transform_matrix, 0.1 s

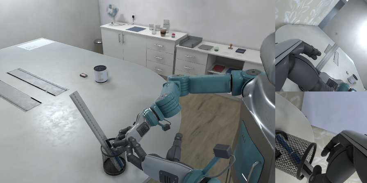R 614 52 122, 84 -18 -51, 21 98 0, 15, tips 18 26 107, 17 68 108, 7 43 74. L 479 187 269, 11 -99 -12, -99 -13 10, 96, tips 15 12 123, 21 -106 124, 4 -106 125. Camera 488 581 642, 7 -86 -51, -100 -7 -1
right matrix: -0.498 0.206 0.842 0.614 0.104 0.979 -0.178 0.052 -0.861 -0.001 -0.508 0.122; gripper: 0.015; thumb: 0.018 0.026 0.107; index: 0.017 0.068 0.108; middle: 0.007 0.043 0.074
left matrix: 0.110 -0.987 0.113 0.479 -0.112 -0.126 -0.986 0.187 0.988 0.096 -0.124 0.269; gripper: 0.096; thumb: 0.015 0.012 0.123; index: 0.021 -0.106 0.124; middle: 0.004 -0.106 0.125

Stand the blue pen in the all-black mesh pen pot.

right matrix: -0.499 0.205 0.842 0.610 0.104 0.979 -0.177 0.053 -0.860 0.000 -0.510 0.130; gripper: 0.016; thumb: 0.017 0.026 0.107; index: 0.018 0.068 0.108
